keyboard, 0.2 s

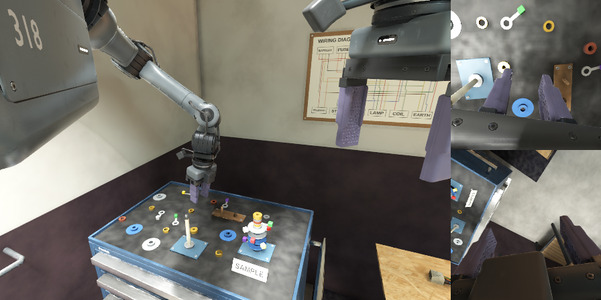R 171 88 244, 0 100 0, 31 0 -95, 94. L -101 420 729, -15 98 12, 64 0 77, 40. Base. Camera 542, -1 33 94, 100 3 0

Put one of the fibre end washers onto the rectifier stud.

L> d13 f27 w48 i3 j4
